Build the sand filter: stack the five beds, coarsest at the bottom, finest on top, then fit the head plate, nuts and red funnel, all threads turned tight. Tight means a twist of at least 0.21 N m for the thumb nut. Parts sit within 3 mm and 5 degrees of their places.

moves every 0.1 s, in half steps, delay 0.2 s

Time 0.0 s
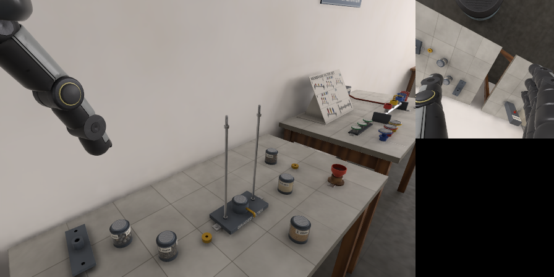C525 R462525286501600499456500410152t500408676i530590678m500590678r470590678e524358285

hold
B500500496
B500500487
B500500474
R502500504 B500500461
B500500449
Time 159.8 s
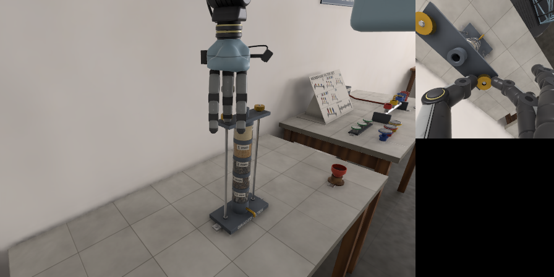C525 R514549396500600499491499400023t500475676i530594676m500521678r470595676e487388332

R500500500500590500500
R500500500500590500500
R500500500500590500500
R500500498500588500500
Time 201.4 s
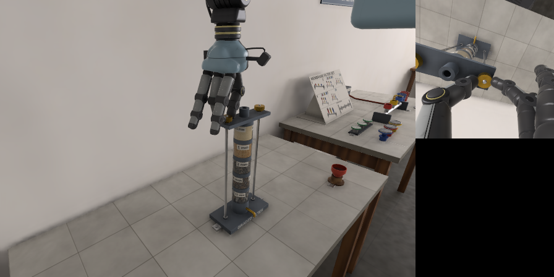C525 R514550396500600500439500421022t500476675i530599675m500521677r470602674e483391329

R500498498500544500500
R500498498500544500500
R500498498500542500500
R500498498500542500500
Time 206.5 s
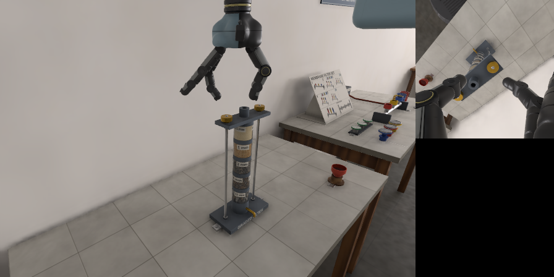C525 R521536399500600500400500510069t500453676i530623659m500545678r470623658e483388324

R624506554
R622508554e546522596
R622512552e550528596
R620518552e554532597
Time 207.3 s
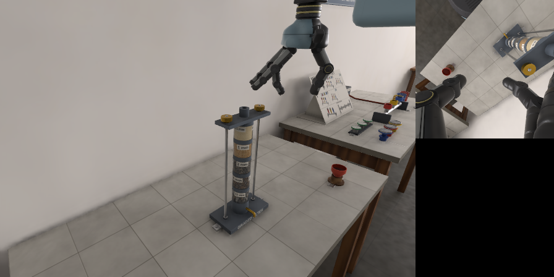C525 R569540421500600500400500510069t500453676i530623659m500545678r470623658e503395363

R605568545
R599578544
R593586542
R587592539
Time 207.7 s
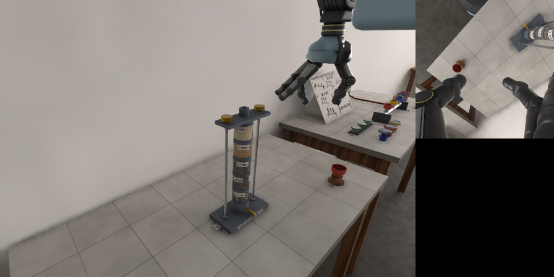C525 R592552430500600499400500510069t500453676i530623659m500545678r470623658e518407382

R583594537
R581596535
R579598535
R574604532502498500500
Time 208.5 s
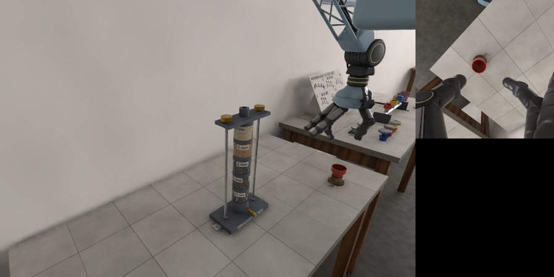C525 R624589444499600499400499509069t500453676i530623659m500545678r470623658e550444406

R504564504
R500536502
R498514500502500498500
hold
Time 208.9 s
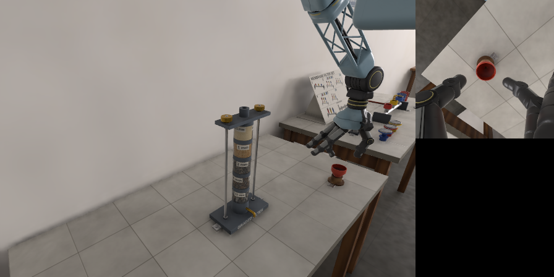C525 R630610447499600499400499509069t500453676i530623659m500545678r470623658e557460408

R498500502
hold
R500510502
R498524504
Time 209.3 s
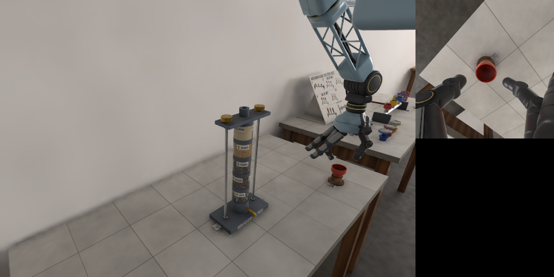C525 R630612447500600500400500509069t500453676i530623659m500545678r470623658e557461408

R496542504
R496556506
R496558502
R498544502
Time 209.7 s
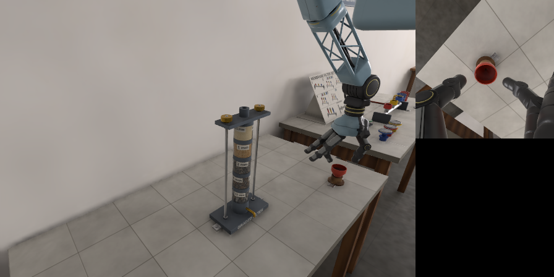C525 R630616448500600500400500509069t500453676i530623659m500545678r470623658e558465408

R500526500
R500510500
hold
hold
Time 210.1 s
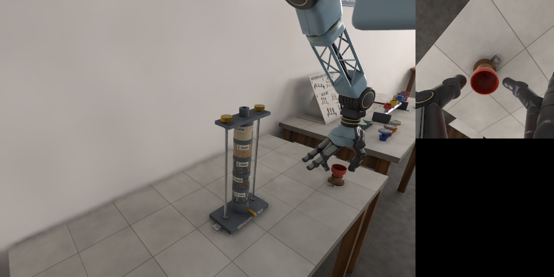C525 R629625448500600500400500509069t500453676i530623659m500545678r470623658e560472407

Rt500502500i500502498m500498500
Rt500505500m500495500
hold
Rt500505500m500495500
Rt500505500m500495500
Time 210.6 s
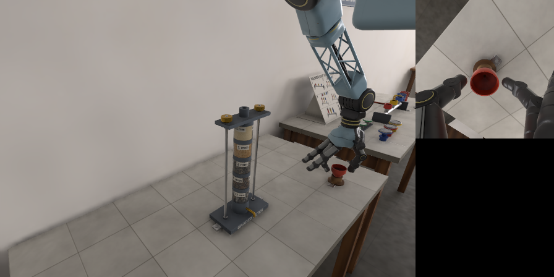C525 R629626448500600500400500509065t500455676i530622659m500543678r470623658e560472407

Rt500505500m500495500
Rt500505500m500495500
Rt500505500m500495500
Rt500505500m500495500
Rt500502499m500497499r500501499
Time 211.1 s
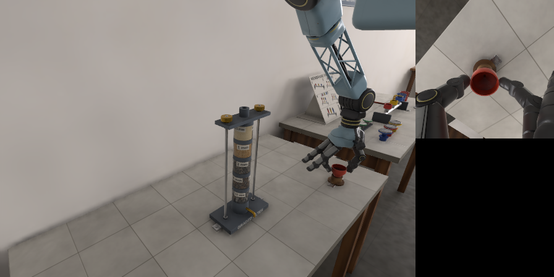C525 R629626448500600500400500509052t500461676i530622660m500536678r470623658e560472407

Rt500504499i500500499m500492498r500498501
Rt500507498i500495504m500487497r500494505
R500496500i500492506m500488497r500491507
R500478500t500508498i500493505r500493506
R500452500i500495503m500488498r500495504
R496418500i500499501r500497502
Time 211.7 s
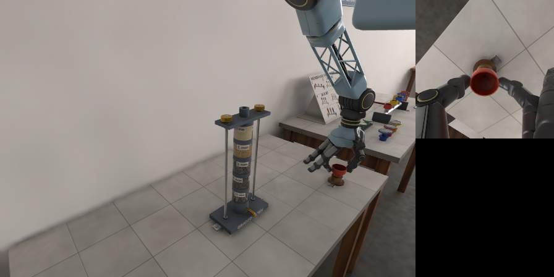C525 R629626448500600500400500509049t500462676i530615666m500535678r470615665e560472407

R490394499
R472384498
R452384494i500502499m500488497r500498501
R432390492
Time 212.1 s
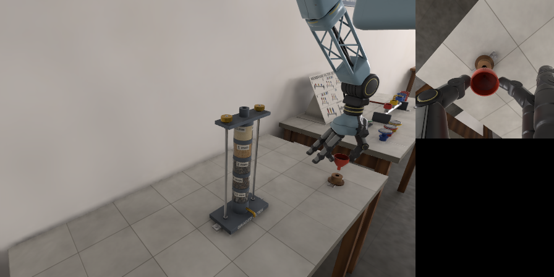C525 R629611448500600501400500509049t500463675i530607671m500535678r470609669e556460408

R420398491r500497502
R414404491r500496502
R414404491
R413404487
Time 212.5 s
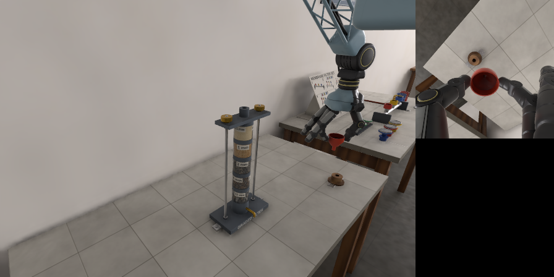C525 R617589447500600501400500509049t500462675i530608670m500535678r470607671e542441403

R411406485i500499500r500497502
R409408478r500496502
R410412474i500498501
R410414466i500495503r500498500
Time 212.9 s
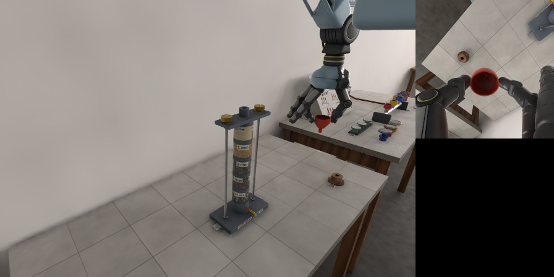C525 R602572445500600501400500509049t500462675i530608670m500535678r470603673e527424394

R409418460i500494503r500498501
R409420454r500497501
R410424450r500496502
R410428444i500496502r500497501e440440407
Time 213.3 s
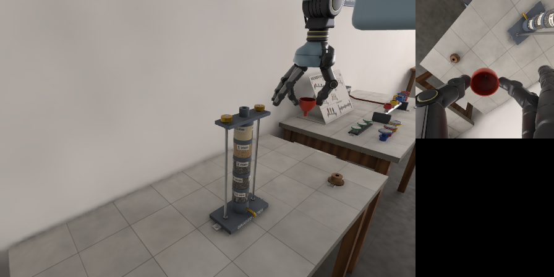C525 R581552438500600501400500509049t500462675i530603673m500535678r470599675e513409379

R411434438
R407442436i500495502r500499500
R403452436
R397464437
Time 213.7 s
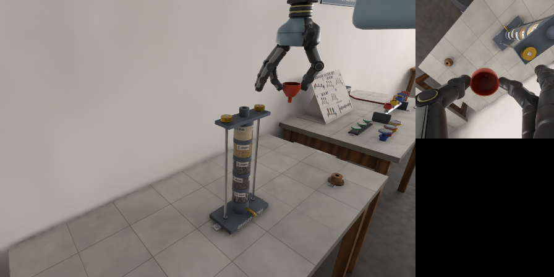C525 R565538429500600501400500509049t500462675i530599674m500535678r470595676e501395360

R393478441
R400492450
R415502459
R436508473
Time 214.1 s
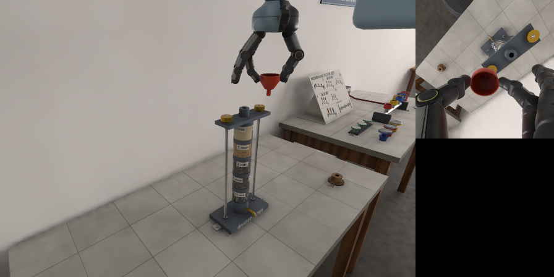C525 R542529414500600501400500509049t500462675i530595676m500535678r470595676e491387339

R457508482
R479504492500500502500
hold
hold
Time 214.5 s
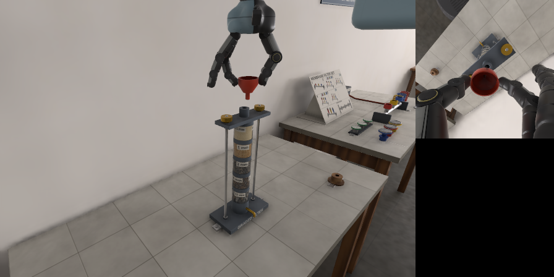C525 R528530408501600500400501509049t500462675i530595676m500535678r470595676e486387328

hold
R500512500500500502500
R500522498
R502528498500500502500
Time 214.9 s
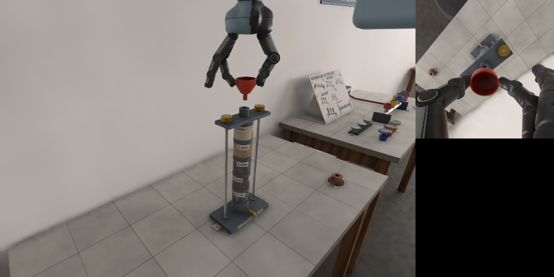C525 R527530408500600500400500509049t500462675i530595676m500535678r470595676e486387328

R502528500500500502500
R500526500
R500522500
R500520500
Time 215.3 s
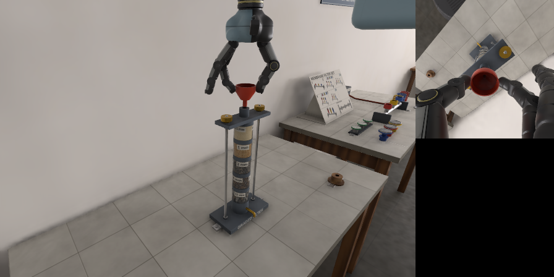C525 R527535407499600500400499509049t500462675i530595676m500535678r470595676e486389331

R500518500
R500512500
hold
hold
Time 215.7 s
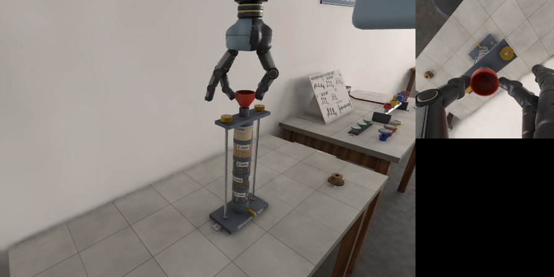C525 R527539407498600500400498509049t500462675i530595676m500535678r470595676e485392333

hold
Rt500504500m500494499
Rt500501500m500499500
Rt500499500m500501500
hold
Rt500499500m500501500
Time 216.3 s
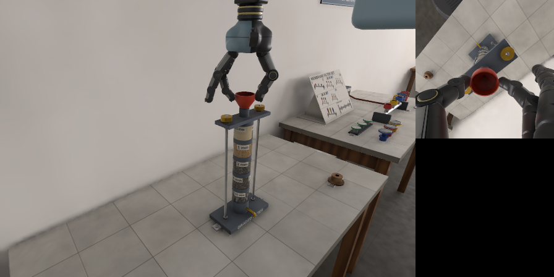C525 R527540407498600500400498509051t500462676i530595676m500536678r470595676e485392334

Rt500499500
Rt500495500i500502499m500505500r500502499
Rt500491500i500515492m500509500r500515492
Rt500488500i500520489m500511500r500517491
Rt500487500i500520488m500512500r500517490
Rt500487500i500516489m500511500r500515490
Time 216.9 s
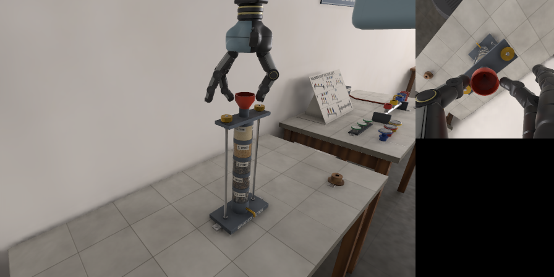C525 R527540407498600500400498509060t500458676i530598675m500540678r470598675e485392334

Rt500492500i500510491r500513490
Rt500495500i500507494r500510492
Rr500506495
Ri500503498
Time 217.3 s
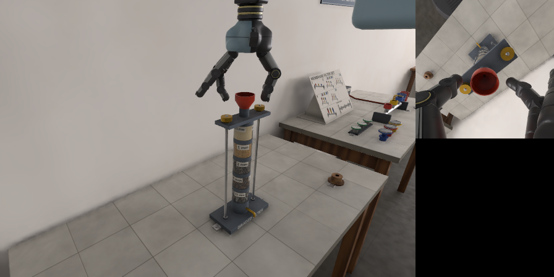C525 R527540407498600500400498509086t500444676i530620661m500553678r470619662e485392334

Rm500501500
R500486500
R500464500
R504440494
R509426485
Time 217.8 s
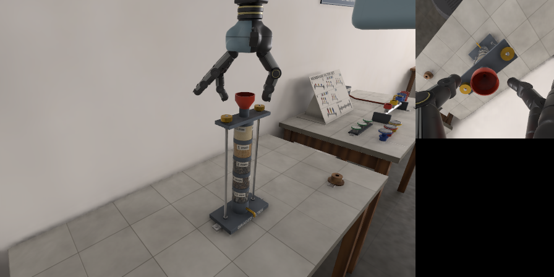C525 R527540407498600500400498509089t500443676i530625657m500555678r470625657e485391333

R517432463500500498500
R530452434
R539470413
R542478409
